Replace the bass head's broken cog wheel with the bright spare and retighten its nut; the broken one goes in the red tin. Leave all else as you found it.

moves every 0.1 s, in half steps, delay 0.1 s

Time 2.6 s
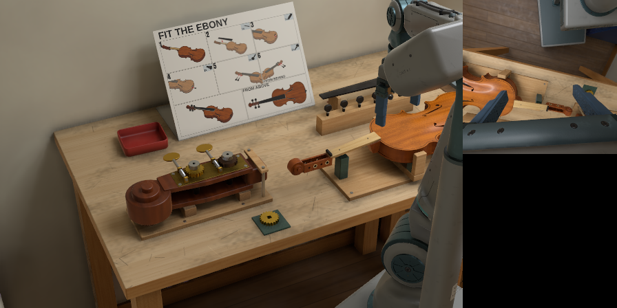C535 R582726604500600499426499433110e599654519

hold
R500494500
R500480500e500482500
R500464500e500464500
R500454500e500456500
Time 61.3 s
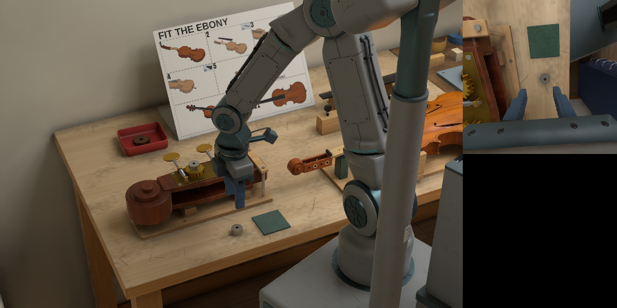C535 R494778589500600500540500408043e539646569

R502550489
R502526496
hold
hold
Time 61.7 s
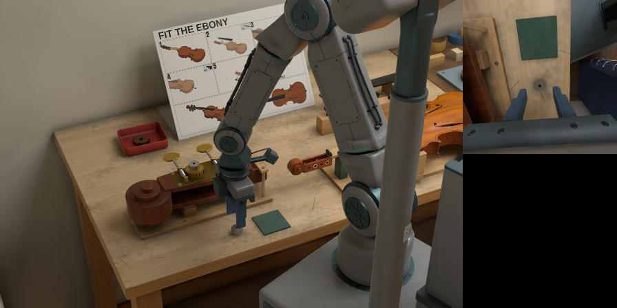C535 R494785588500600500539500408043e534648573

hold
R498512501
R501524502
R501530502
R500530500501498502500
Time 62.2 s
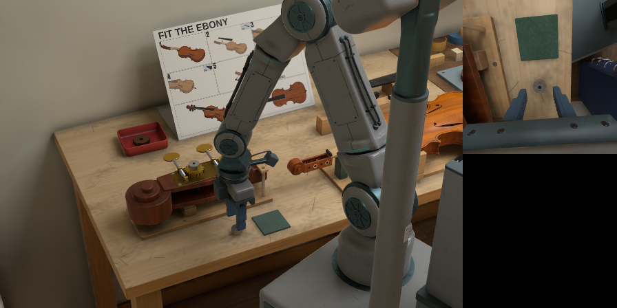C535 R494787588500600500539500408043e532650574

R500526500
R500522500
R500516500
R500510500
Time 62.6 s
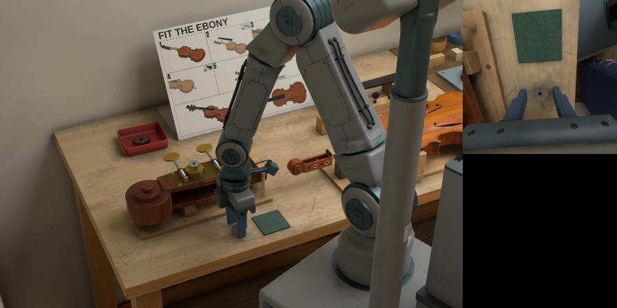C535 R494793588500600501540501408043e527653576

R500506500
hold
hold
R500500500500500500460
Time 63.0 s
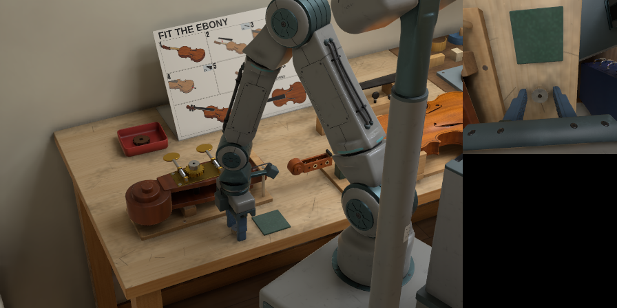C535 R494794588500600501540501408043e525654577

R500500500500500500460
R500500500500500500465
hold
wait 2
R500490500
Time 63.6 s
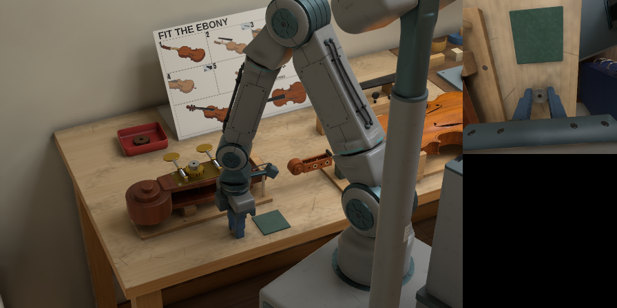C535 R494794588500600501540501408025e525654577

R500478500
R501458502
R501442504
R500424513500492500500
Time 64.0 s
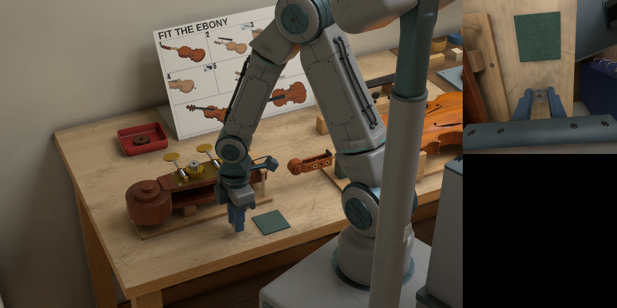C535 R494786588500600501540501408025e533649573

R497416522499478498500
R496422528499450498500
R496436531499424498500
R495444536499410498500
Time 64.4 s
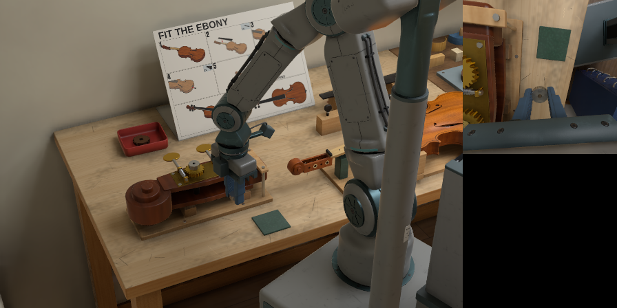C535 R493770594500600500569500428025e545644569

R494448539499408498500
R492452543502408499500
R493456548502406499500
R494462552499406498500
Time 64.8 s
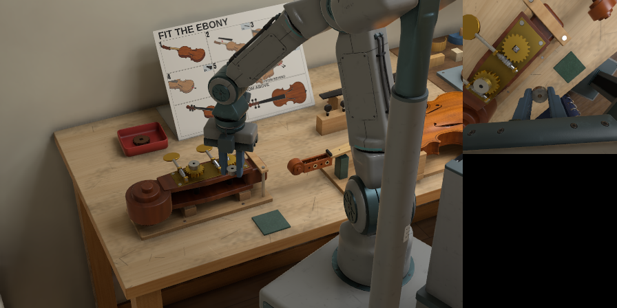C535 R492759603500600500599500488025e550643570

R492466556499408498500
R492474559499408498500
R492482559502410499500
R491498552500432500500
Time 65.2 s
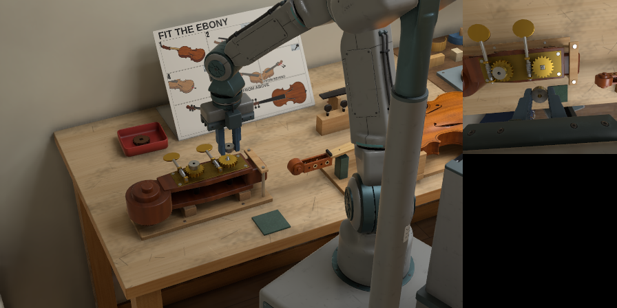C535 R490753615500600500584500554025e554646578

R493510538500460500500
R496512521500482500500
hold
hold
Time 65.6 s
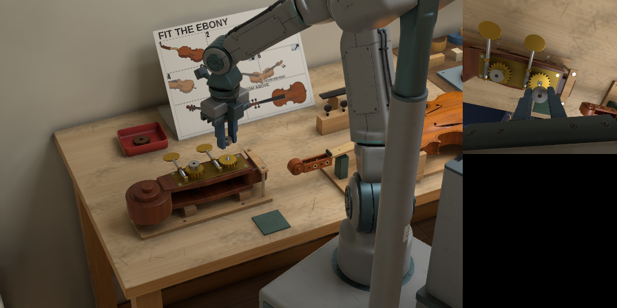C535 R489755621500600500573500569025e554649584

hold
hold
R502522499500476500500
R503542498500458500500e510522540
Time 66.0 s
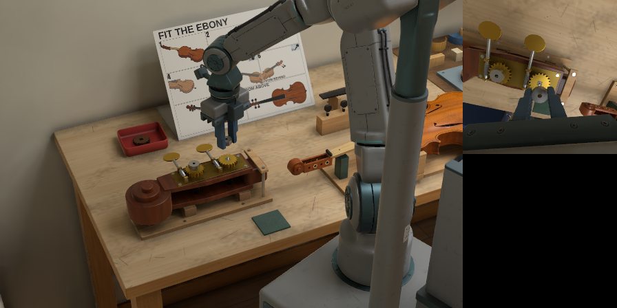C535 R489755621500600500572500570025e554649584

R502540499500470500500e512524543
R500528500500490500500e507518530
R499518498e499512516
R500514500
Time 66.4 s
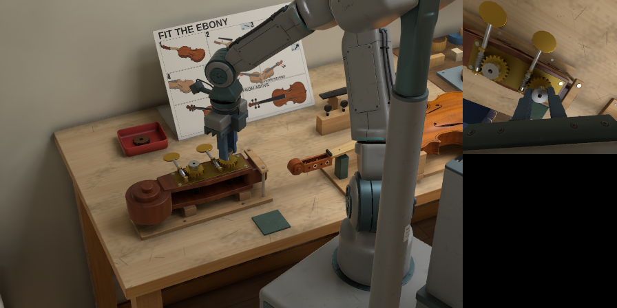C535 R489763620500600500558500582025e556653592

R500510500
R500510500
hold
hold
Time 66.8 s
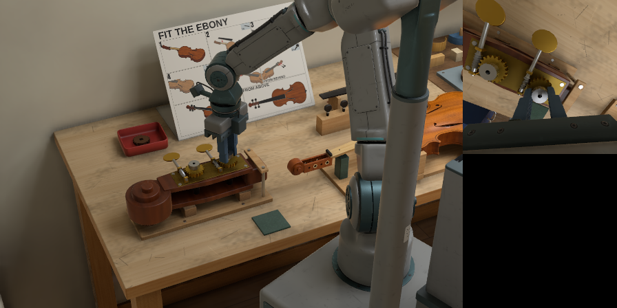C535 R489764620500600500558500582025e555654593

R500504500501548502500
R500504500501596502500
R500504500501614502500
R500504500500616500500
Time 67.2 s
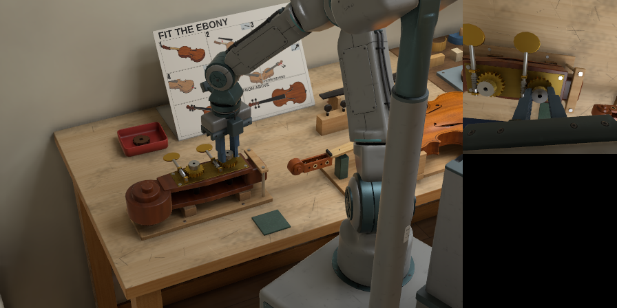C535 R489764620500600500592500540025e552652588

R500504500501618502500
R500504500501618502500
R500504500501618502500
R500504500500618503500
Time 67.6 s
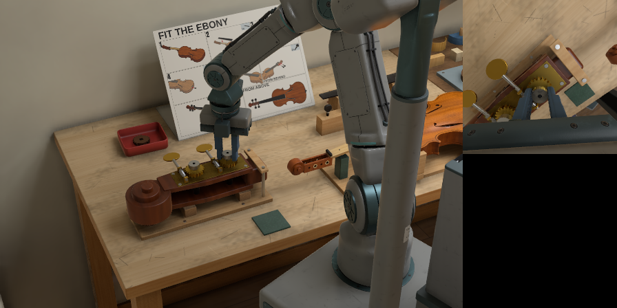C535 R489765620500600500594500466025e547650584

R501502502500618503500
R501502502500618503500
R503502500501618502500
R503502500501618502500
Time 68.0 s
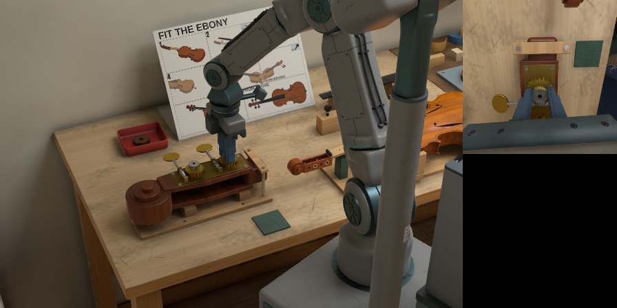C535 R489765620500600500536500407025e543649580

R502502499501618502500
R502502499501618502500
R502502499498618501500
R503502498498618501500
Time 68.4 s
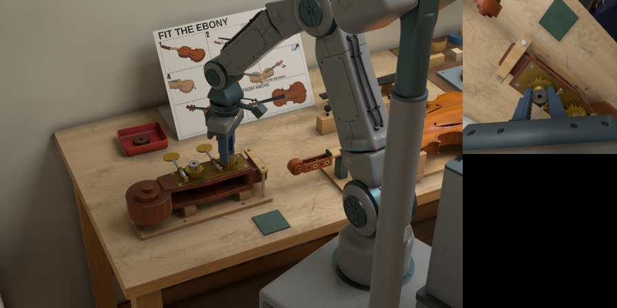C535 R489765621500600500443500418025e538648575

R503502498501618502500
R502502496501618502500
R502502496498618501500
R502502496498618501500
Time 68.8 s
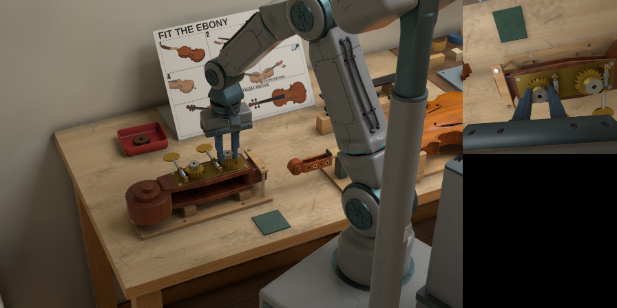C535 R489765621500600501402500479025e535648572

R502502496500618503500
R501502494500618503500
R499502496500618503500
R499502496500618503500
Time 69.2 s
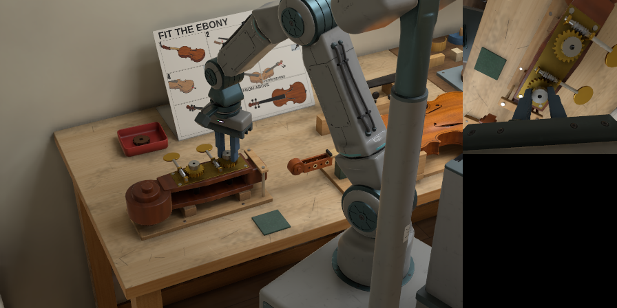C535 R490765621500600501421500561025e531648568

R499502496500618503500
R499502496500618503500
R499502496500618503500
R498502497501618502500
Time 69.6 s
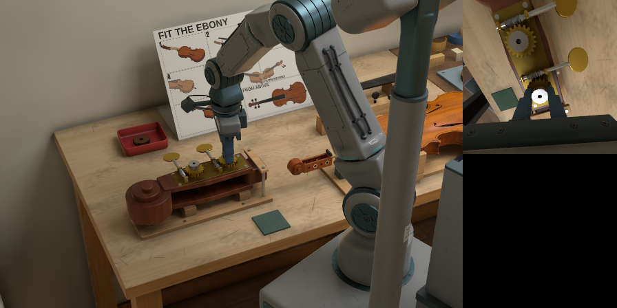C535 R490765621500600500506500600025e525649564

R498502497501618502500
R498502497501612502500
R498502497501590502500
R498502497500564500510e476506481
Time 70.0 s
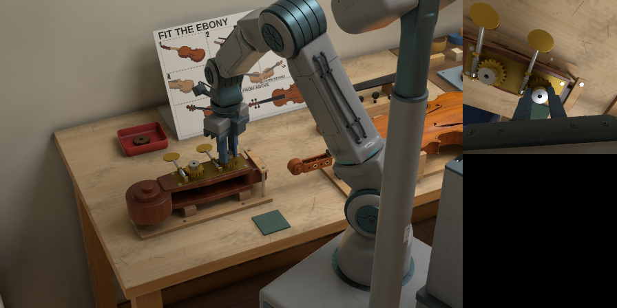C535 R490765621501600500570500572025e522650561

R498502497500534500500
R498502497500512500500
hold
R500498500500494500500e496502495
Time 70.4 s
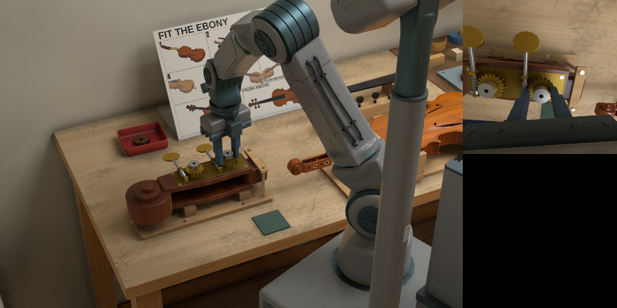C535 R489765620501600500584499555035e518650558

R500498500500452500500e498500497
R500500500500408500500
R501500502500388500500
R501500502500386500500
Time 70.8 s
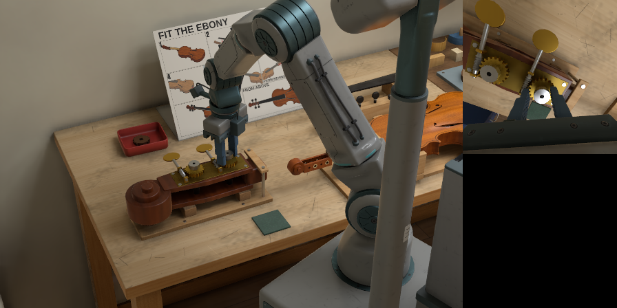C535 R489765620500600500542500591035e520650560

R500498500500384500500
R500498500500384500500
R500500500500384500500
R500500500502384499500
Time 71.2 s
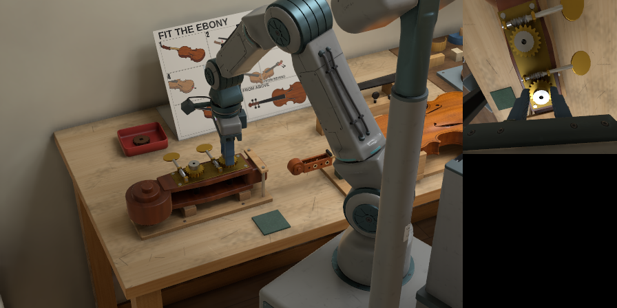C535 R489765620500600500468500595035e524648563

R500500500500384497500
R500498500499386498500
R500498503499386498500
R501500502500384500500
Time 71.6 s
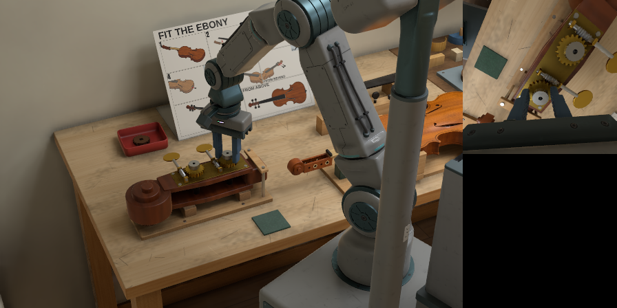C535 R489765620500600500404500528035e530648567

R500500500500384500500
R500500500500384500500
R500500500500384497500
R500500500500384497500
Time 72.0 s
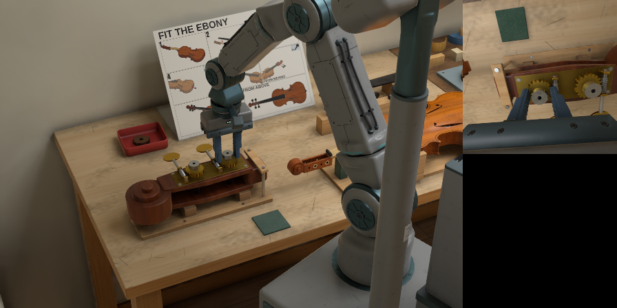C535 R489765620499600500411499454035e533647570

R500500500499384498500
R500500500500386500500
R500500500500386500500
R502498499500384497500
